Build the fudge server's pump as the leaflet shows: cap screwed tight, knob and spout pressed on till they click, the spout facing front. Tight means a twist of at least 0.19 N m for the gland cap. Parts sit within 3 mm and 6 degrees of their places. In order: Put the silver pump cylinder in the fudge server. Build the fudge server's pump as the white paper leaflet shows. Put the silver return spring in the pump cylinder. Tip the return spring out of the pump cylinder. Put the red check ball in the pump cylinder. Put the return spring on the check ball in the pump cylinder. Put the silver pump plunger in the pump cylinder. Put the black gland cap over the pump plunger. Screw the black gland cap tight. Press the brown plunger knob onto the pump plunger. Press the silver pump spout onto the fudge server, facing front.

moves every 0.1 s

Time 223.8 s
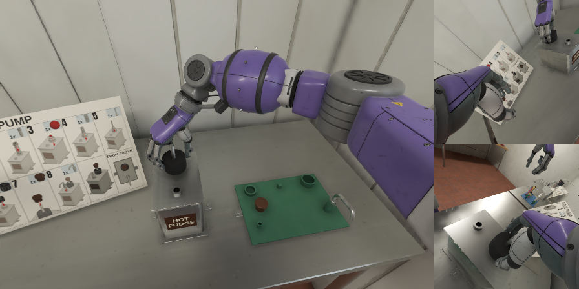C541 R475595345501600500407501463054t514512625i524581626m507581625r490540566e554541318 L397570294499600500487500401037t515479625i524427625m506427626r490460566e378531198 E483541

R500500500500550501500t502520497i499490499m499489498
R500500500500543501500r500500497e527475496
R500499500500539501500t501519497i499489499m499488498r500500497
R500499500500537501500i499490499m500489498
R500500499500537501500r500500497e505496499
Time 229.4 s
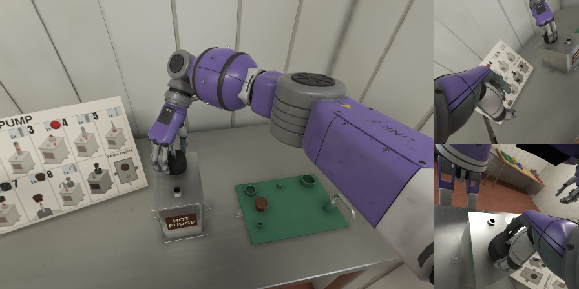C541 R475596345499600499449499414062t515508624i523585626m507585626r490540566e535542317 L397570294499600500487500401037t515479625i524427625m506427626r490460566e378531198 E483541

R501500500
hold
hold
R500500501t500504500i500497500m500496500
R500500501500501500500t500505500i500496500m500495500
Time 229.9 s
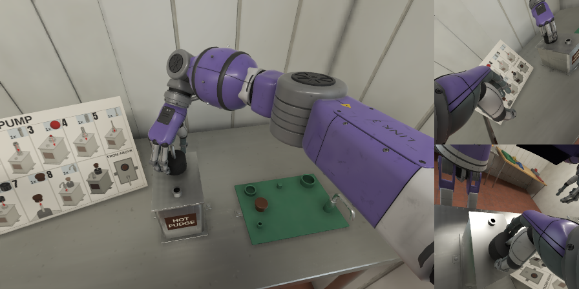C541 R475595345500600500449500414059t515510624i523584626m507584626r490540566e535541317 L397570294499600500487500401037t515479625i524427625m506427626r490460566e378531198 E483541

R500500500500503500500t500505500i500496500m500495500
R500500500500508500500t500504500i500495500m500494500
R500500500500524500500t500499500i500495500m500494500e533499504
R501501501500541500500t501500500i500500499m500499500
R502500500500550500500t501508500i500498500m499497499r500500499
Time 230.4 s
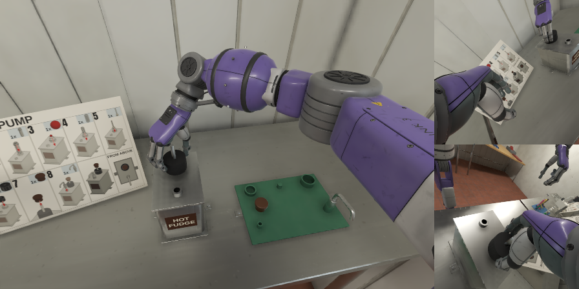C541 R475596345501600500418501443055t514511624i524581625m507580626r490540566e547541318 L397570294500600500487500401037t515479625i524427625m506427626r490460566e378531198 E483541

R502500500500552500500t502516498i499495499m499494498r500500497e554493497
R500500500500548501500t502520497i499491499m499490497
R500500500500545502500i499490499r500500497e530477497
R500500500500541502500t501519497i499489499m500489497r500500497
R500499500500538501500i499490499m500489498
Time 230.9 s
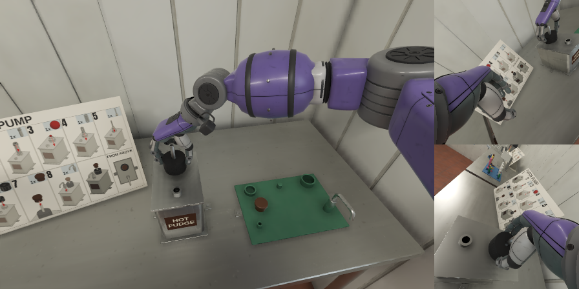C541 R475596345500600500402500521051t515513624i524580625m506579625r490541561e566533316 L397570294500600500487500401037t515479625i524427625m506427626r490460566e378531198 E483541

R499500499500536500500r500500497e501475499
R499500499500535500500t502520497r500501497
R500500499499538500500
R499500500500540501500
R499500500500545501500r500501498e479503504
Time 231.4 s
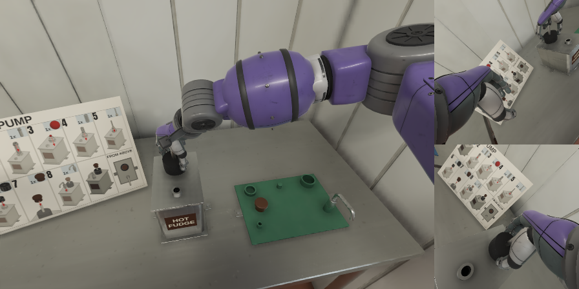C541 R475596345500600500437500578051t514513624i523579625m506579625r490542558e564527317 L397570294499600500487499401037t515479625i524427625m506427626r490460566e378531198 E483541

R499500500500550500500
R499500500500553500500e459503504
R499500500500551499500
R499500500500542499500
R499500500500533499500
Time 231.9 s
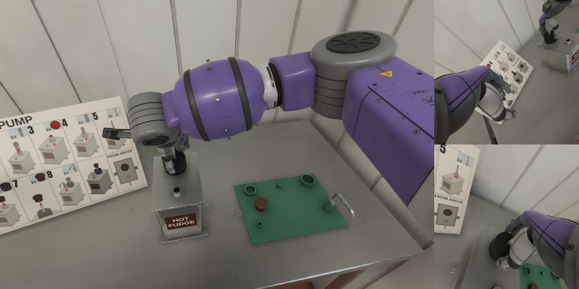C541 R475596345499600500516500599051t513513624i523579625m506579625r490542556e546529319 L397570294499600500487500401037t515479625i524427625m506427626r490460566e378532198 E483541

R499499500500526499500e474503499
R499500500500525499500
R499500501500525499500
R499499501500525500500
R499499500500525500500
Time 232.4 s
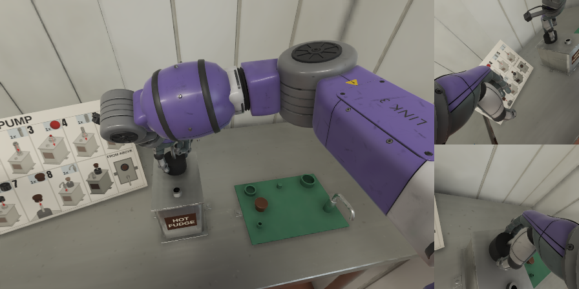C541 R475596345499600501557500582051t512513624i523579625m506579626r490542556e535532318 L397570294499600500487500401037t515479625i524427625m506427626r490460566e378531198 E483541

R499500500500525500500t506521497r499501499e478505495
R499500501499525499500
R499500501499525499500e478501494
R499500500499525500500e479497494
R499500500500525500500e480495494
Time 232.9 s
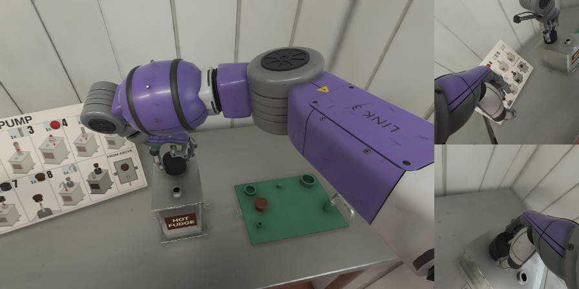C541 R475596345499600501587500549051t512513624i524579625m506579626r489543555e525533315 L397570294499600500487500401037t515479625i524427625m506427626r490460566e378531198 E483541

R499499501500525500500e479496493
R500500500499525499500e480498492
R500499499499525500500t511520497i498492499
R500499499499524500500e485512493
R500500499499517500500t513520497
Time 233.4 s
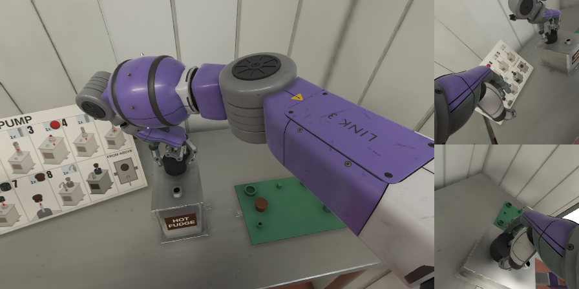C541 R475596345500600500600500510051t509514624i524579625m507580626r489543555e516534312 L397570294499600500487500401037t515479625i524427625m506427626r490460566e378531198 E483541

hold
R500500499500503500500t515520497m499488497
R500500500500499500500
hold
Rt515520497i497491499
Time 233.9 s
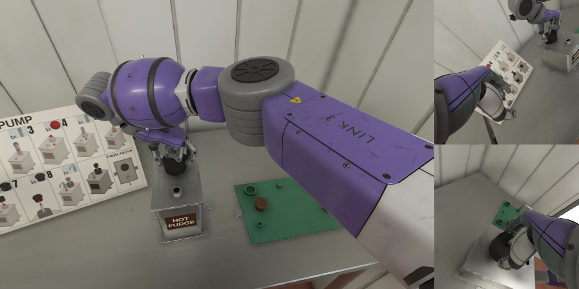C541 R475596345500600500599500510051t511514624i523579625m506580626r489543555e515535312 L397570294499600500487500401037t515479625i524427625m506427626r490460566e378531198 E483541

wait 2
Rt508510500i499495500m500494499
Rt499500500i501500500m500499500
R500500501500501500500t500499500i501501500m500501500
R500499501500500500500t500499500i500502500m500502500
R499493500500496500500t501498500i500502500m500502500
R500486500500492500500t501498500i500503500m500503500e505485503
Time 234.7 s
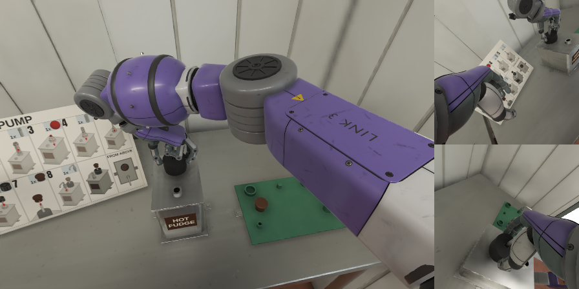C541 R475594345500600501599500514056t510511624i524582625m507582626r489543555e516534312 L397570294499600500487499401037t515479625i524427625m506427626r490460566e378531198 E483541

R500477500500487500500t503494500i500506500m500506500r500498504e508473503
R500472500499484500500t504495500i500505500m500504499r501497506e509465502
R500469500499483500500t504497500r501497507e509461500
R502469500500483500500r501499506e511464499
R506469499500486500500r500500505
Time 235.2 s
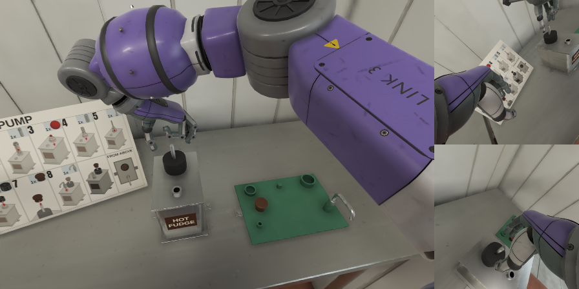C541 R475579345500600501591500542065t514506624i524587625m507587625r490540563e521517313 L397570294500600500487500401037t515479625i524427625m506427626r490460566e378532198 E483541

R514475498500490500500
R527490497499491500500
R539503497500489500500e544483506
R547516496500486500500e548484504
R548524494499485499500e550493503
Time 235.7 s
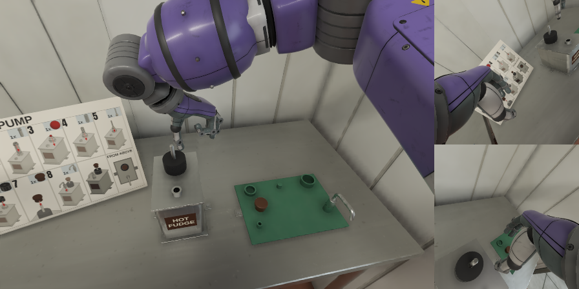C541 R493579343500600501580500560065t514507624i524587625m507587625r490540566e540508314 L397570294500600500487500401037t515479625i524427625m506427626r490460566e378532198 E483541

R547530494499485499500e550506504
R545533495499485500500e550516503
R542535495500485500500
R541535495500485500500
R539539494499485500500e544523494
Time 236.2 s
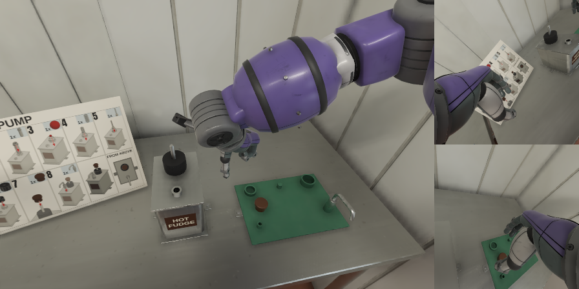C541 R516597340500600500560500580065t514507624i524587625m507587625r490540566e565514314 L397570294500600500487500401037t515479625i524427625m506427626r490460566e378531198 E483541

R537540495499485500500e547535491
R536544496500485500500e547540488
R532545497501485500500e542539485
R528546497501485500500e536538482
R522544497500487500500e528535482
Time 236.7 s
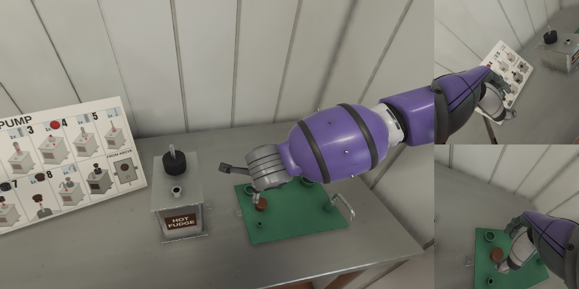C541 R532620338500600500536500593065t514506624i524587625m507587625r490540566e587533308 L397570294499600500487500401037t515479625i524427625m506427626r490460566e378531198 E483541

R515538498500491500500e516527488
R507528500500495501500
R502515501
R500505501501499500500
hold
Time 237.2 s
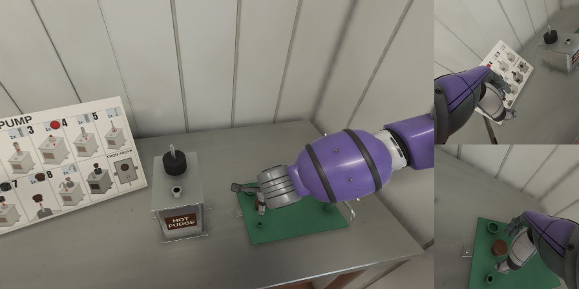C541 R535630337500600500529500596065t514506624i524587625m507587625r490540566e591541304 L397570294499600500487500401037t515479625i524427625m506427626r490460566e378531198 E483541

hold
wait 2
R500505502t501507500i500495500m500495500
R500511503500499500500
R500514502i500495500
R500512501t500505500i500495500m500495500
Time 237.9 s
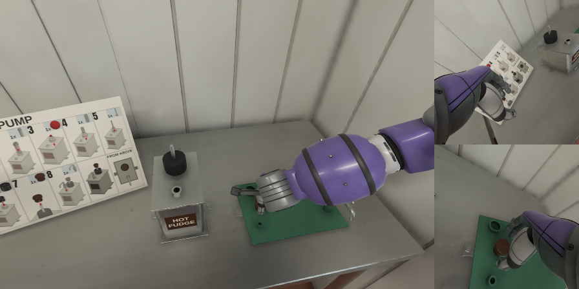C541 R535634338500600500528500596054t515513624i524582625m507582625r490540566e590543305 L397570294499600500487500401037t515479625i524427625m506427626r490460566e378531198 E483541

R500507500i500495500m500495500
R500502500500500501500t500504500i500495500
Rt500503500i500495500m500496500
Rt500504500i500495500m500496500
Ri500495500m500496500
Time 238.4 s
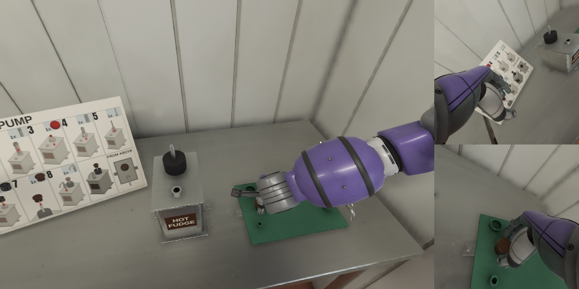C541 R535635338499600500528500596041t515518624i524574625m507575625r490540566e590544305 L397570294499600500487500401037t515479625i524427625m506427626r490460566e378531198 E483541

Rt500503500i500495500m500496500
Rt500503500i500495500m500496500
Rt500503500i500495500m500496500
Rt500500501i500499500m500496501
Rt500499500m500496500
Rt500501500i499498500m499500500
